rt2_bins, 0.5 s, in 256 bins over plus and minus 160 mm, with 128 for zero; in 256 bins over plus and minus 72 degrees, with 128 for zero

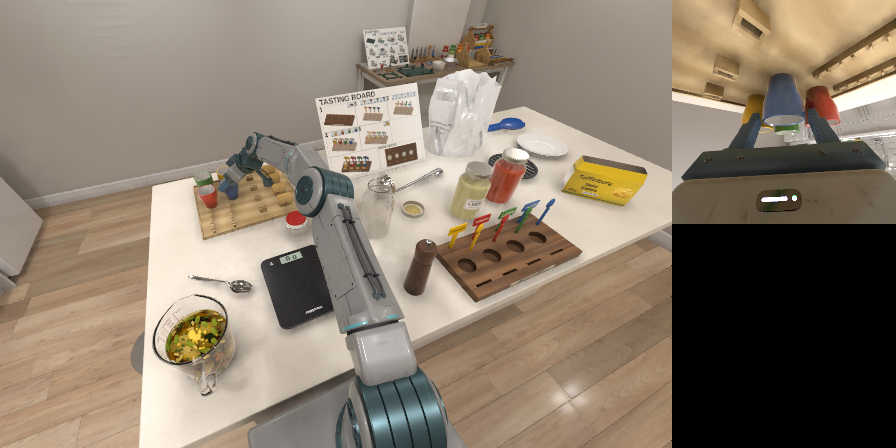R 875 123 71, 49 51 -71, -72 69 0, 68. Base. Head -24 44. Camera -1 117 642, 66 -29 -69, -41 -91 0

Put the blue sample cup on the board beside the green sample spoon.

0 128 128 119 128 129 128 190 128 128 128 128 128
